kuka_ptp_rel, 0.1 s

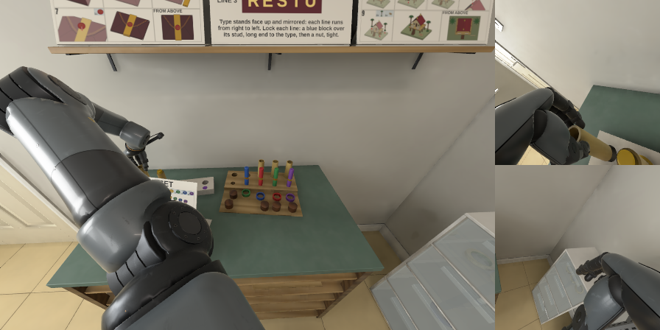R joints 74 83 -41 124 81 -89 59, 543 -205 431, 0 0 -100, 100 0 0, 96, tips 17 -13 122, 29 106 123, 6 107 125, -18 107 121. L joints 45 131 -112 72 -73 37 -112, 93 837 171, -1 0 -100, 40 -92 -1, 21, tips 17 -29 123, 25 -63 124, 6 -69 124, -14 -43 57. Torso joints 666. Base. Head 52 37. Camera 103 69 635, 49 63 -60, 79 -62 0

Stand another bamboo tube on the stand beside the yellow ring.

R: PTP_REL {A1 -0.03, A2 0.05, A3 0.02, A4 0.03, A5 0.02, A6 0.03, A7 -0.01}
L: PTP_REL {A1 -0.79, A2 -0.94, A3 0.40, A4 -0.16, A5 -1.01, A6 0.03, A7 1.95}
L: GRIP(5.8)
